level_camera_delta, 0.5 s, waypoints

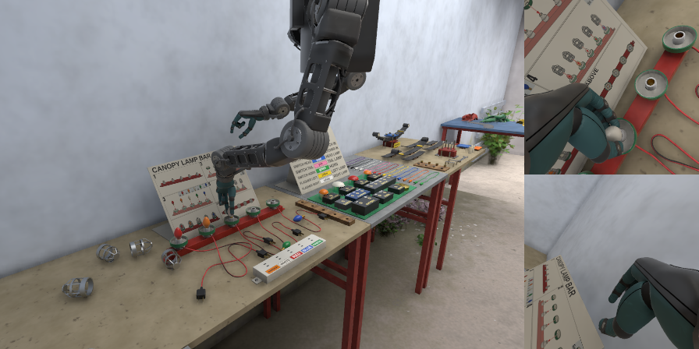R -115 261 1326, -57 81 -13, -79 -58 -19, 16, tips 15 25 125, 15 69 126, 7 44 74, -10 40 66. L -128 505 1059, 10 94 -33, 28 -35 -90, 18, tips 16 -29 124, 23 -62 125, 7 -63 125, -10 -40 63. Base. Camera 588, -1 32 95, 100 2 0

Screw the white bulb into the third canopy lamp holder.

R500500500t500500500i500500500m500500500r500500500 L503500498501618499485t501488497i499506498m499508497r500500495 B500500500
